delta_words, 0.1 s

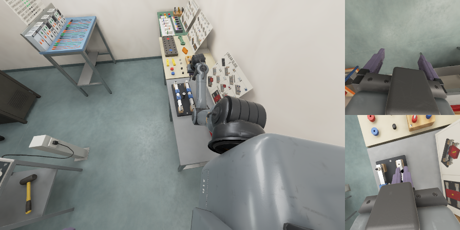R 150 640 750, -5 89 45, 99 0 10, 9. L -470 705 -243, 0 100 0, 22 0 98, 94. Base. Head -77 60. Camera 1673, 0 87 50, 100 0 0

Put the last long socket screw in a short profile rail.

R left 19 down 3 away 21 tipaway 1 ccw 2 close 8 L near 1 B500500500 E500500
